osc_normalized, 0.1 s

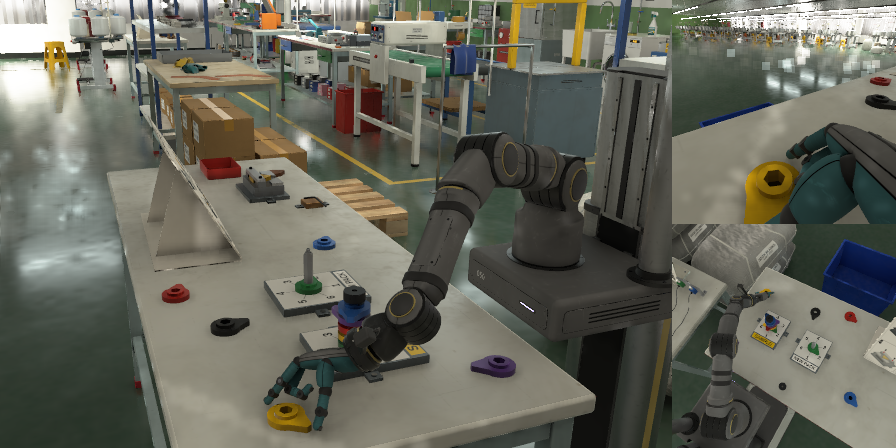R 663 247 16, 59 33 -73, 49 -87 0, 58, tips 13 -8 104, 12 87 104, 5 37 62. Base. Camera 904 1057 585, -33 -89 -32, -94 35 0

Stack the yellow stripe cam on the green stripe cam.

[0.002, 0.000, -0.003, 0.000, 0.000, 0.000, -0.44, 0.000, 0.000, 0.000, 0.000, 0.000, 0.000, 0.000, 0.000, 0.000, 0.000, 0.000, 0.000]
